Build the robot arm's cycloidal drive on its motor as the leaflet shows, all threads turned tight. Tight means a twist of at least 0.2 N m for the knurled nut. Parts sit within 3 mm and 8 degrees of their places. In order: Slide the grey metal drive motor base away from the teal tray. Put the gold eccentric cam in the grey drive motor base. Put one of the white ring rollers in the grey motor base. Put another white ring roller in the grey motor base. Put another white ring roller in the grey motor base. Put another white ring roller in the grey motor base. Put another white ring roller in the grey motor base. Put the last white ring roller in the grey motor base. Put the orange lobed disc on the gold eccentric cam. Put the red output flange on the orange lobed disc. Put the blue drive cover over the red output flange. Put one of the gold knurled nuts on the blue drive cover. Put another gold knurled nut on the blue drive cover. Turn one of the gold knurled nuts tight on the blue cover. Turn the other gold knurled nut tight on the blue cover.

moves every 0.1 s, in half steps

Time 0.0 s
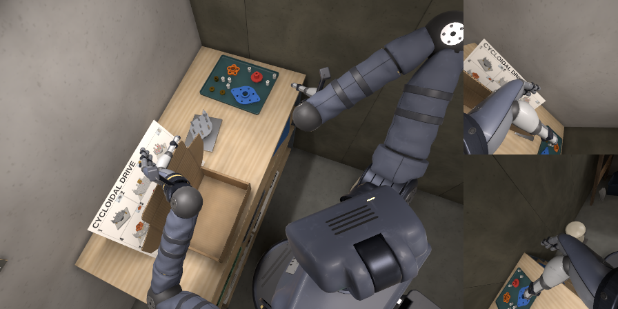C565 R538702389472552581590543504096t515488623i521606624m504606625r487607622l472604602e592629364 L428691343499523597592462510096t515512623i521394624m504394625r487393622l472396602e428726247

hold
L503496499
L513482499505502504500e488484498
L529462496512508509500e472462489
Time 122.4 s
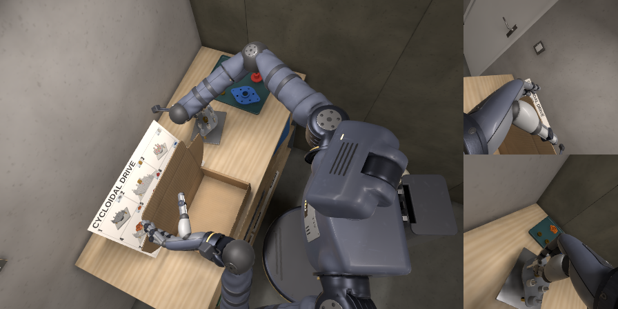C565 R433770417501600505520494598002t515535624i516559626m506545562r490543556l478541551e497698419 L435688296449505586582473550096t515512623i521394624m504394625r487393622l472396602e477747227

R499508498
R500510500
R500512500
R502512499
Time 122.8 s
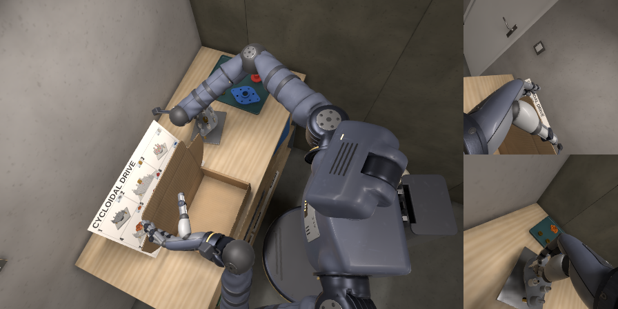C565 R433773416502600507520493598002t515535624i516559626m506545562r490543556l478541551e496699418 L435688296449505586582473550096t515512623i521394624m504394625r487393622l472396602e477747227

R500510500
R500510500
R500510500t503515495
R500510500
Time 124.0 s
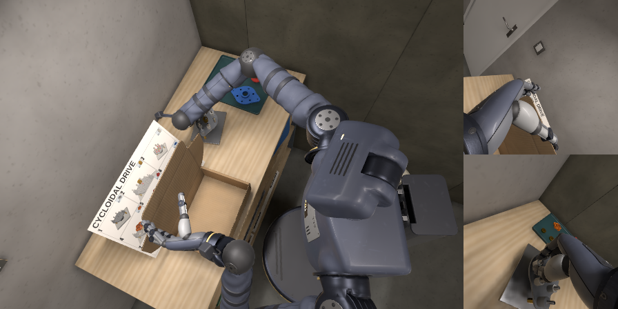C565 R433780417502600507520493598002t516535624i516558626m506545562r490543556l478541551e495702417 L436688296449505586582473550096t515512623i521394624m504394625r487393622l472396602e477747227

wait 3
Rt501508498i501492498
Rt500501500i500499500
Rt500498500i500501500
Rt500497500i500502500
Rt501497499i500504499
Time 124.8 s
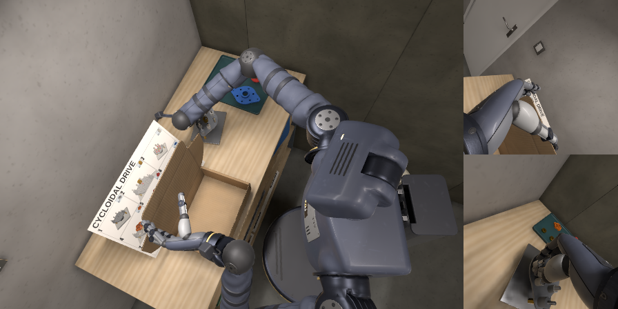C565 R433780417502600507520493598006t515532625i516561626m506545562r490543556l478541551e495702417 L435688296449505586582473550096t515512623i521394624m504394625r487393622l472396602e477747227

Rt500496500i499505500m500500502r500499502l500499502
R501500497t500498500i499504500m500499507r501497503l501497503
Rm500499505r500498506l501498505
R502484499m500499508r500499504
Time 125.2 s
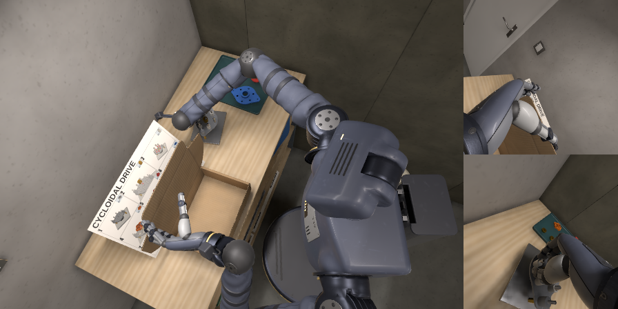C565 R433780416502600507520493598011t515529625i515565626m507544568r490540560l479539555e495702417 L435688296449505586582473550096t515512623i521394624m504394625r487393622l472396602e477747227

R501456502i500499500r500500503l500500503
R516440512m500500505r500500502e528470521
R546444529r500500502l500500502e554468536
R570464548m500500502r500500502e574478543
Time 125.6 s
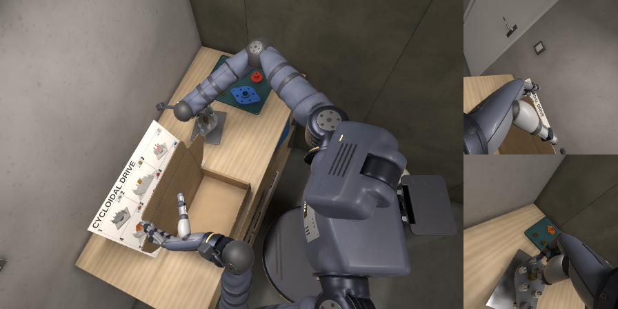C565 R439768421501600507520493598010t515529625i515564626m507543573r490540563l478539558e501697422 L435688296449505586582473550096t515512623i521394624m504394625r487393622l472396602e477747227

R583484559r500500502l501500502
R588500561497500499500r500500502
R588506561r500500502
R589510561l500500501
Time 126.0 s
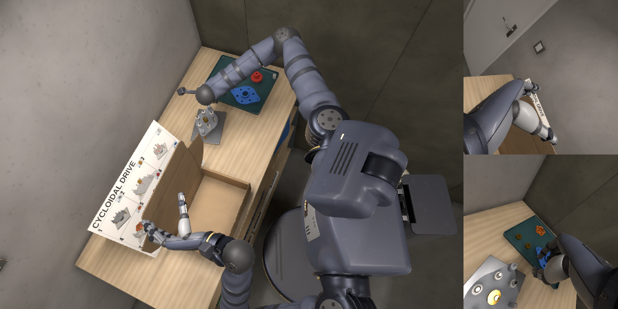C565 R458768434501600505520494598010t515529625i515564626m507543574r490540566l479539559e522696430 L435688296450505586582473550096t515512623i521394624m504394625r487393622l472396602e477747227

R588514559
R588518559
R588520559
R588520559
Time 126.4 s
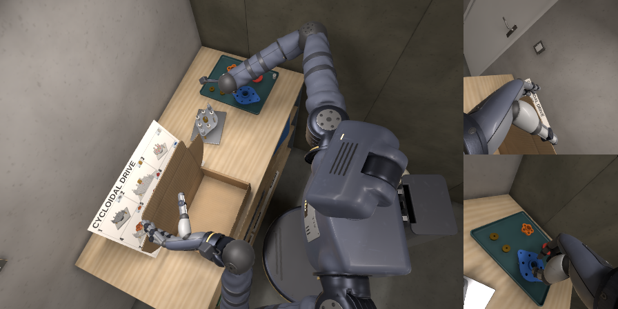C565 R477772447502600505520494598010t515529625i515564626m507543574r490540566l479539560e542696433 L435688296449505586582473550096t515512623i521394624m504394625r487393622l472396602e477747227

R588520559
R586520560500498500500e587496488
R586520560e582498487
R588520559e578496484
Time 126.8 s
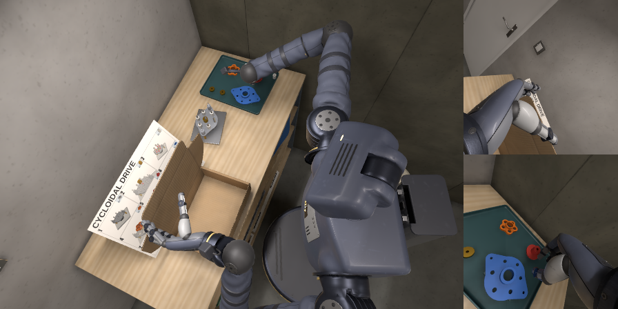C565 R496777460502600505519495598010t515529625i515564626m507543574r490540566l479539560e561695431 L436688296449505586582473550096t515512623i521394624m504394625r487393622l472396602e476748227

R588520559e573492483
R584520556e558490481
R577522553499500503500e549492482
R560524542e536496487
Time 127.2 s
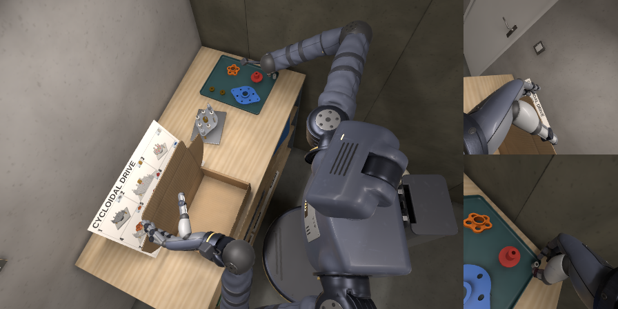C565 R513782472501600505519495598010t515529625i515564626m507543574r490540566l479539560e574693427 L436688296449505586582473550096t515512623i521394624m504394625r487393622l472396602e477747227

R537526525
R515522510
R504512503
hold
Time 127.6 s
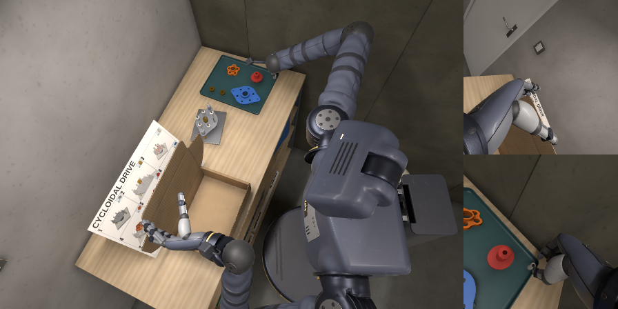C565 R516786474500600505519495598010t515529625i515564626m507543574r490540566l479539560e575693426 L435688296449505586582473550096t515512623i521394624m504394625r487393622l472396602e477747226

hold
hold
hold
R500500500
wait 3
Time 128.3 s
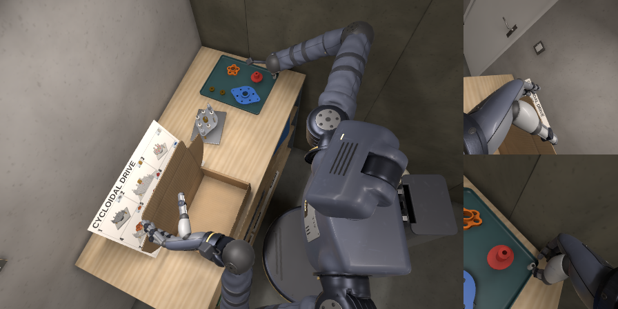C565 R516786474500600505519495598010t515529625i515564626m507543574r490540566l479539560e575693426 L435688296449505586582473550096t515512623i521394624m504394625r487393622l472396602e477747226

Re509516495 Le498500501
Re517534490
Re523546487
Re522548486
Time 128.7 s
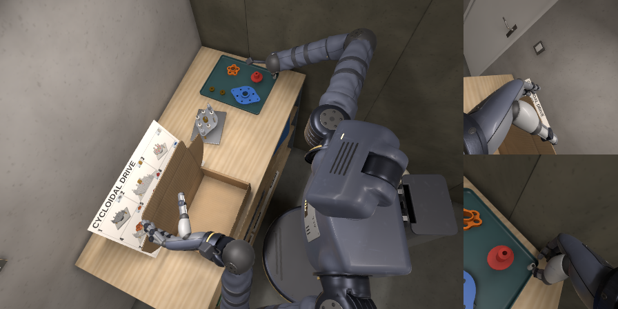C565 R516786474501600505519495598010t515529625i515564626m507543574r490540566l479539560e579699425 L436688296449505586582473550096t515512623i521394624m504394625r487393622l472396602e477747226

Re523552483
Re522550481
Re516558480
Re515558478
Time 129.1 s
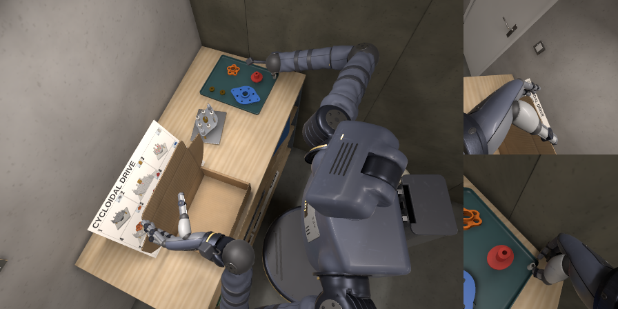C565 R516785474501600505519495598010t515529625i515564626m507543574r490540566l479539560e583710421 L435688296449505586582473550096t515512623i521394624m504394625r487393622l472396602e477747227

Re510560476
Re506562474
Re503562473
Re499560473
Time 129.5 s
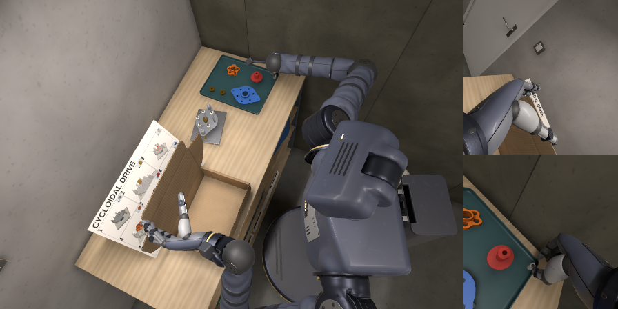C565 R516786474501600505519495598010t515529625i515564626m507543574r490540566l479539560e585723415 L436688296449505586582473550096t515512623i521394624m504394625r487393622l472396602e477747227

Re498542480
hold
hold
R502516499
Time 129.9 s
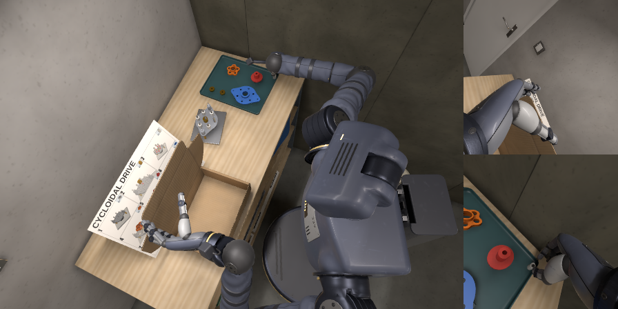C565 R516786474500600505519495598010t515529625i515564626m507543574r490540566l479539560e585729412 L435688296449505586582473550096t515512623i521394624m504394625r487393622l472396602e477747227

R502534499502500499500
R503536501
R500528500
R500516500
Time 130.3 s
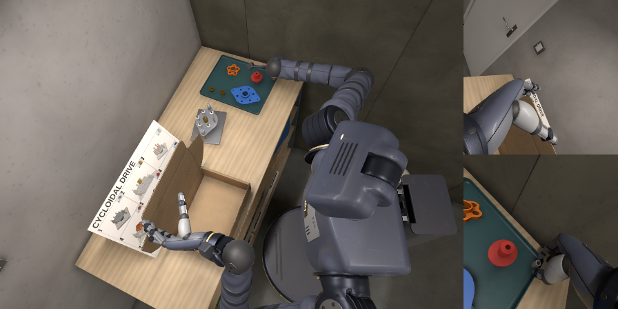C565 R517792474501600506519494598010t515529625i515564626m507543574r490540566l479539560e584730412 L435688296449505586582473550096t515512623i521394624m504394625r487393622l472396602e477747227

hold
hold
Rt499505500i500494500
Ri500493500
Rt500506500i501493500
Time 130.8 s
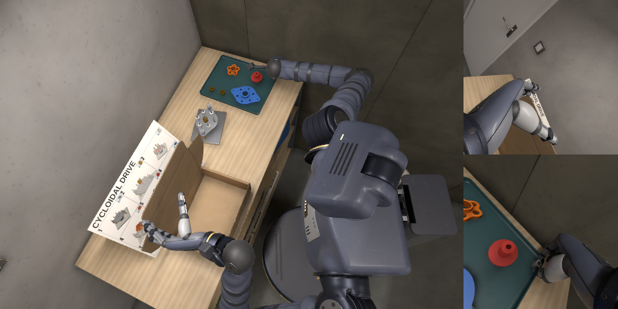C565 R517793474501600506519494598005t515532625i515560626m507543574r490540566l479539560e584730412 L435688296449505586582473550096t515512623i521394624m504394625r487393622l472396602e477747227

Rt500503500i501494500
Rt501506498i501493497r500500499l500500499
Rt501511496i502487495m500500497r500500497l501500498
R500502500t502516494i503485493l501500497
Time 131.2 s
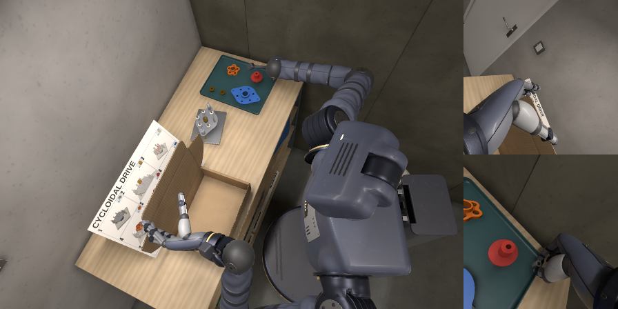C565 R517793474501600506519494598003t515533625i516558626m507543574r490540565l479539559e584730412 L435688296449505586582473550096t515512623i521394624m504394625r487393622l472396602e477747227

Rm500500497r500500497
Rt502516495i502486495m500500497r500500497l501500497
Rt502515495m500500497r500500497
Rm500500497r500500497l501500498
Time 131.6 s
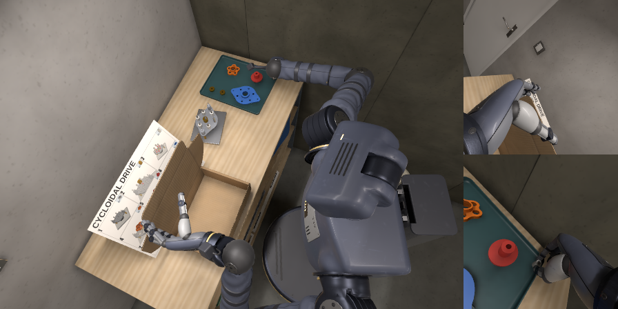C565 R517793474501600506519494598002t515534624i516558626m507544569r490540561l479539555e584730412 L435688296449505586582473550096t515512623i521394624m504394625r487393622l472396602e477747227

Rm500500497r500500497l500500498
R499496498
R497472495i503485494m500500497r500501497l500501498
R489448488500498500500e504490503
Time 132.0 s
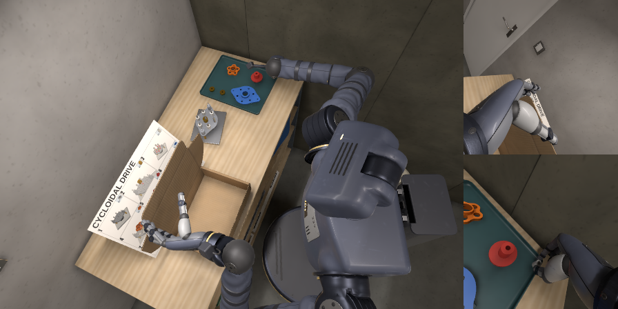C565 R516789473501600506519494598002t515534624i516558626m507544566r491540558l479539553e584730412 L435688296449505586582473550096t515512623i521394624m504394625r487393622l472396602e477747227

R467436470500490500500m500500497e498490505
R448440451499484498500i502485495m500501498r499501499l500501499
R434454438499476498500
R426470433500470500500
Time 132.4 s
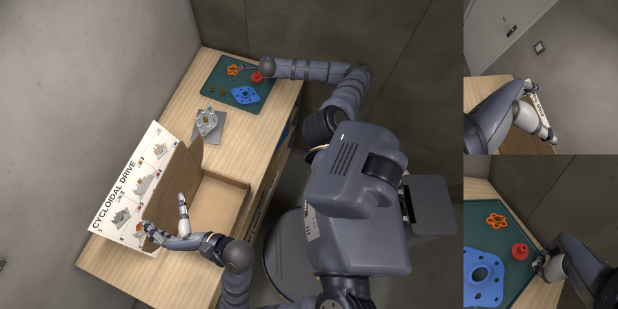C565 R506779464501600506507494600002t515534624i517558626m507544564r490541557l479541552e582727415 L436688296449505586582473550096t515512623i521394624m504394625r487393622l472396602e477747227

R426480432500470500500m500501499r500502499l500501499
R425482430498470501500e467490523
R424484428498470501500e456492524
R424482428500472500500e450470534
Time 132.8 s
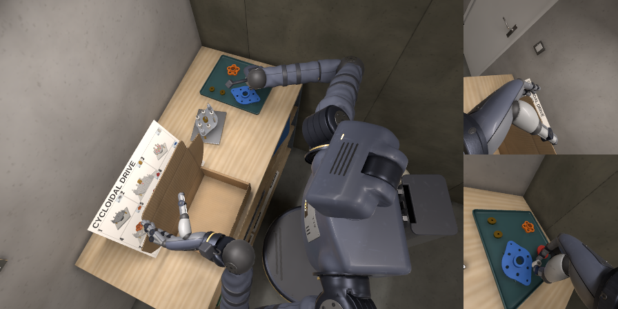C565 R488774447499600506482494598003t515534624i517558626m507545563r490543556l478542551e575724420 L436688296449505586582473550096t515512623i521394624m504394625r487393622l472396602e477747227

R423482431500472500500e438434548
R423482431498472501500e425412551
R424484428498472501500e414410543
R424482428500470500500e408416533
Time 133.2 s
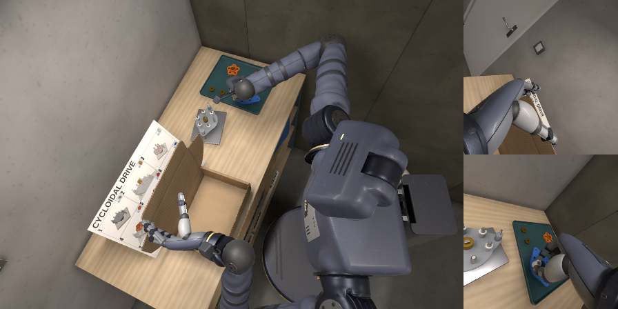C565 R471771432498600506462494592003t515534624i517558626m507545563r490543556l478542551e559707430 L436688296449505586582473550096t515512623i521394624m504394625r487393622l472396602e477747227

R424482428499470498500e405428523
R426484429497472499500
R429486434498472501500
R437490444498474501500e432478497 Le500500500
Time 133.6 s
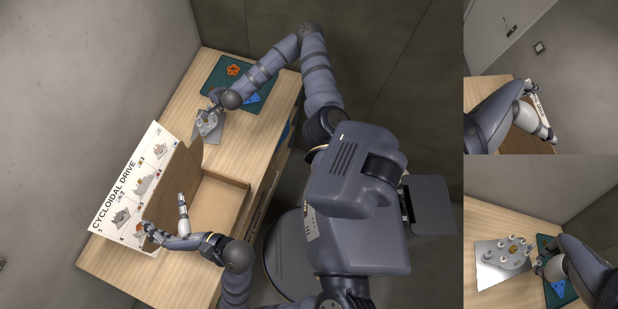C565 R455767417498600505443495582003t515534624i517558626m507545563r490543556l478542551e539695433 L435688296449505586582473550096t515512623i521394624m504394625r487393622l472396602e477747227

R458504461500484500500t503514495e451492498
R479518479500494500500e470504496 Le500500500
R491510491
R499504498
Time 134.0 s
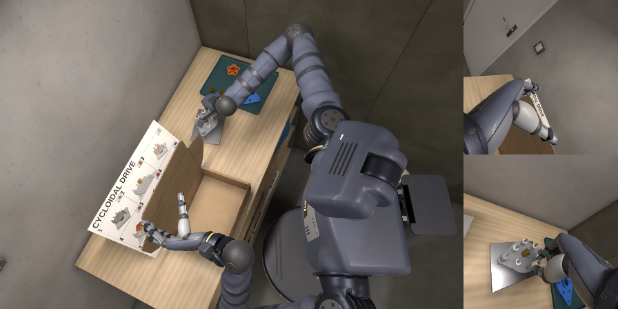C565 R451770413498600505439495579003t516534624i517558626m507545563r490543556l478542551e531694432 L435688296449505586582473550096t515512623i521394624m504394625r487393622l472396602e477747227

R500500500
hold
hold
hold
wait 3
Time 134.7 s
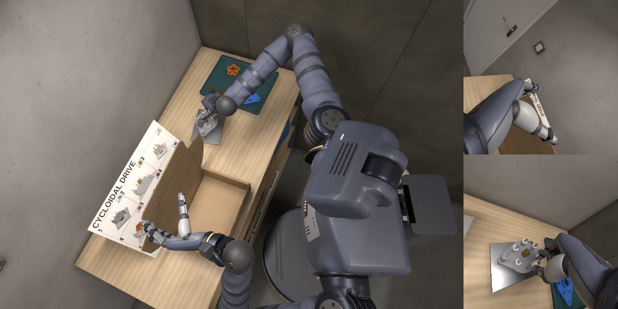C565 R451770413497600505439495579003t516534624i517558626m507545563r490543556l478542551e531694432 L435688296449505586582473550096t515512623i521394624m504394625r487393622l472396602e477747227

R500500500501500502500
R500500500505500502500
R500504500505500502500
R500508500
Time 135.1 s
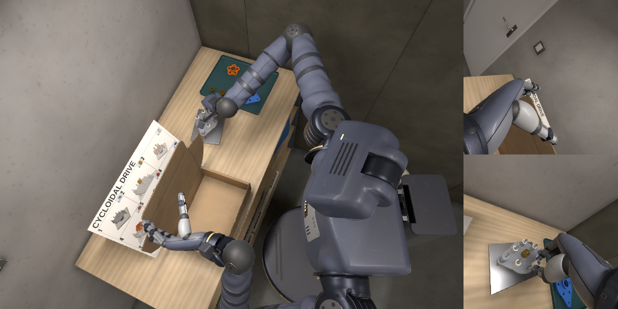C565 R450770413496600507439492579003t516534624i517558626m507545563r490543556l478542551e531694432 L435688296449505586582473550096t515512623i521394624m504394625r487393622l472396602e477747227

R500510500
R502510499
R502510499
R500510500
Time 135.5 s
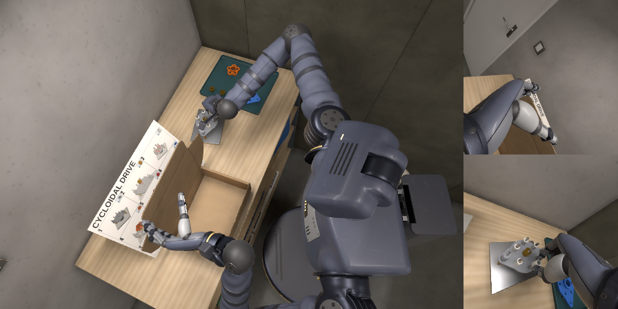C565 R451773413496600507439492579003t516534624i517558626m507545563r490543556l478542551e530695432 L435688296449505586582473550096t515512623i521394624m504394625r487393622l472396602e477747227

R500510500
R500510500
R500512500
R500512500
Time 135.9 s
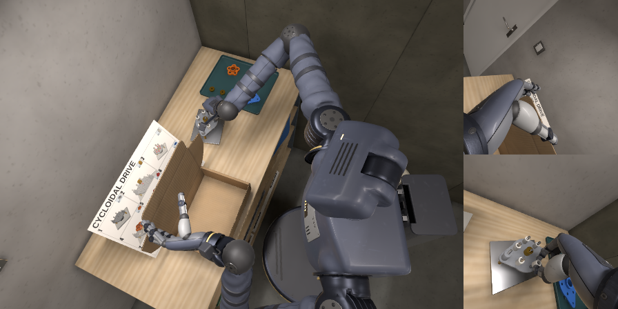C565 R451775413496600507439492579003t516534624i517558626m507545563r490543556l478542551e529695432 L435688296449505586582473550096t515512623i521394624m504394625r487393622l472396602e477747227

R500510500
R502508499
R502510499
R500510500
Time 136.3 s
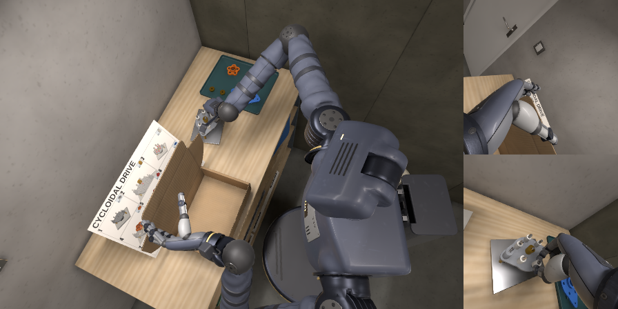C565 R451777413496600507439492579003t516534624i517558626m507545563r490543556l478542551e528695431 L435688296449505586582473550096t515512623i521394624m504394625r487393622l472396602e477747227

R500510500
R502510499
R502508499
hold
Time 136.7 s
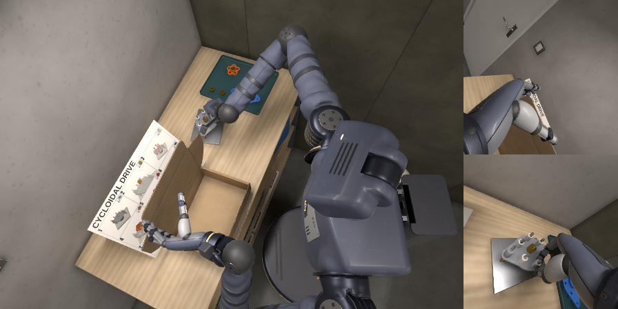C565 R451779413496600507439492579003t516534624i517558626m507545563r490543556l478542551e527696431 L435688296449505586582473550096t515512623i521394624m504394625r487393622l472396602e477747227

hold
R500500500
hold
Rt501507498i501492497
Rt500501500i500500501
Rt500499500i500502500
Rt500497500i500503500
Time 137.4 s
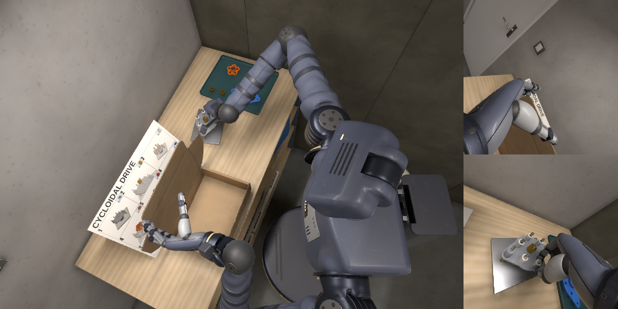C565 R451779413496600507439492579005t516533624i516560627m507545563r490543556l478542551e527696431 L435688296449505586582473550096t515512623i521394624m504394625r487393622l472396602e477747227

Rt500496500i500503499
Rt500496500i499503500
Rt500498500i499504500m500500502r500499502l500499501
Ri499502499m500498506r500497503l501497503
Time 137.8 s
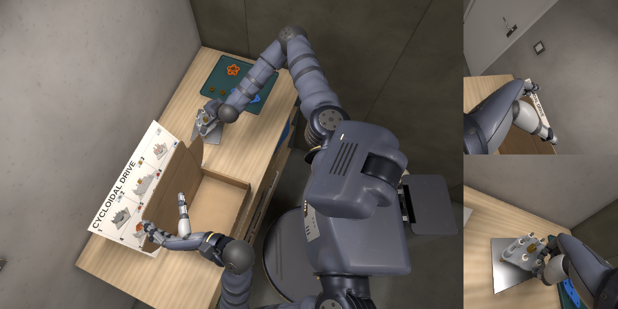C565 R451779413496600507439492579011t516529624i516564626m507545564r490542557l478541551e527696431 L435688296449505586582473550096t515512623i521394624m504394625r487393622l472396602e477747227

Rt499500500m500499505r500498506l501498505
Rm499499507r500499504
R500484500l500500502
R501456502m500501504r500500502l500501503
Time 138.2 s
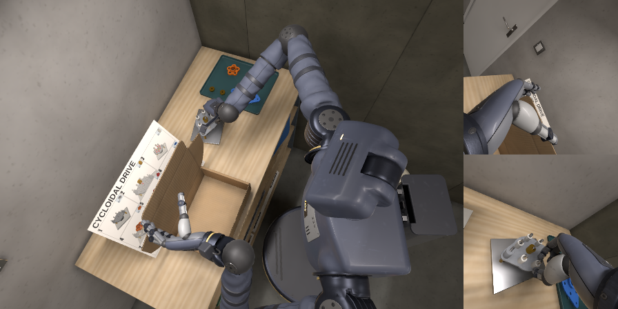C565 R451777413496600507439492579011t515529624i515565625m506544571r490541562l479539556e527696431 L435688296449505586582473550096t515512623i521394624m504394625r487393622l472396602e477747227

R505442522500498500500m500500502r500500502
R515450556500494500500m500500502
R521470584499490498500t500494500i500506500r500500502l500500502
R525490598497488499500m500500502r500500502
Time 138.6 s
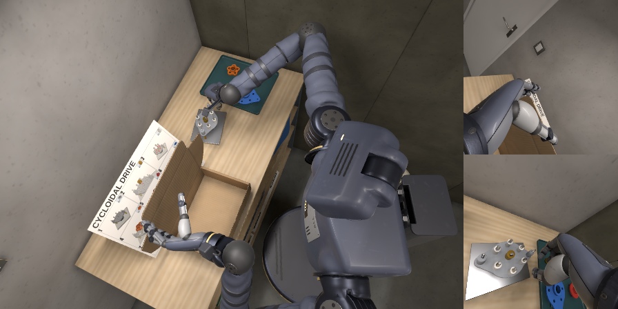C565 R454768426497600507435493576014t515527624i516567625m506544573r490541564l478540559e541696433 L436688296449505586582473550096t515512623i521394624m504394625r487393622l472396602e477747227

R525506603497488499500r500500502
R525516603500488500500l501499501
R524522601500488500500
R525524598498488501500
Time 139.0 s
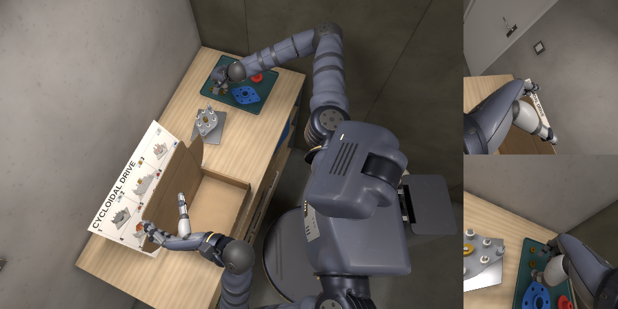C565 R459772448497600505429494570019t515523624i516571625m506544574r490541566l479539560e554697432 L435688296449505586582473550096t515512623i521394624m504394625r487393622l472396602e477747227

R525526598498488501500
R526528600499488498500
R526526600499488498500
R523526599498488501500
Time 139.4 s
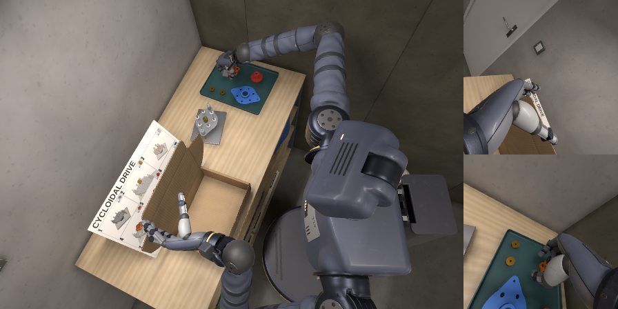C565 R465778470497600503422496563019t515523624i516571625m506544574r490541566l479539560e555696432 L435688296449505586582473550096t515512623i521394624m504394625r487393622l472396602e477747227

R521524591498488501500
R519522576500490500500
R517522564500492500500
R511522544
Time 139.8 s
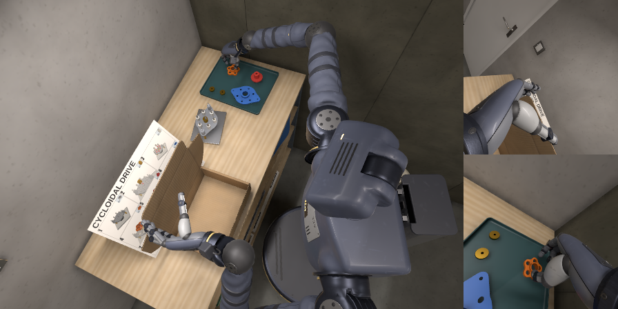C565 R469783486497600501418496558019t515523624i516571625m506544574r490541566l479539560e549696433 L436688296449505586582473550096t515512623i521394624m504394625r487393622l472396602e477747227

R505524525
R501518511
R502508503
hold
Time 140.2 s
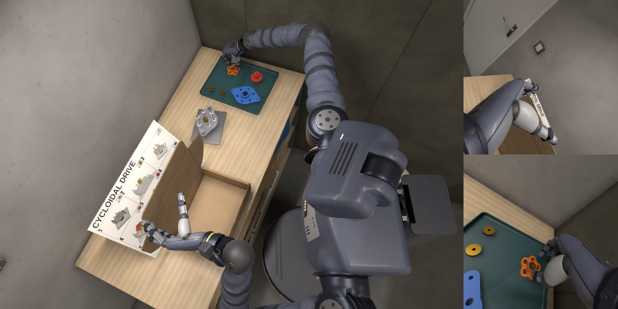C565 R469786488497600502418496558019t515523624i516571625m506544574r490541566l479539560e544697433 L435688296449505586582473550096t515512623i521394624m504394625r487393622l472396602e477747227

hold
R499500498
hold
hold
hold
